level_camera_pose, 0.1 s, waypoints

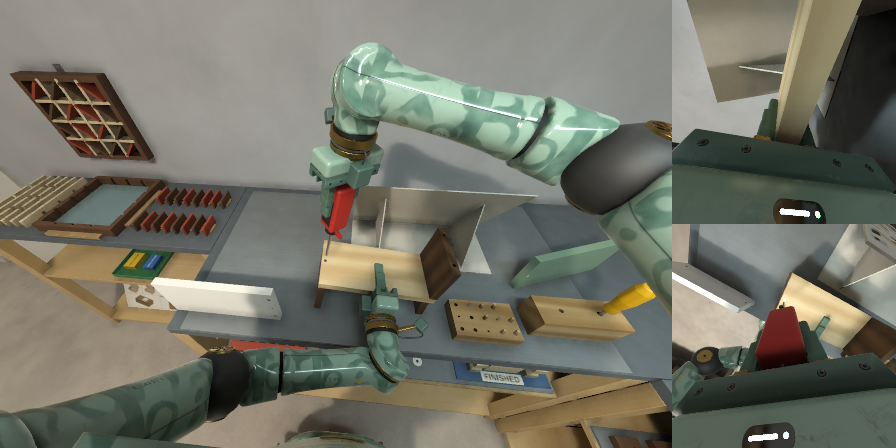R 2 302 343, -16 99 3, 81 12 57, 42. L 103 517 337, 5 -1 100, -16 99 1, 18. Base. Head 5 46. Camera 625, 0 72 70, 100 0 0
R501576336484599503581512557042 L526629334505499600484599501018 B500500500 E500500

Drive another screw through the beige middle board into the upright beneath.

R501572336484599503582512556032 L526629334505499600484599502000 E498500
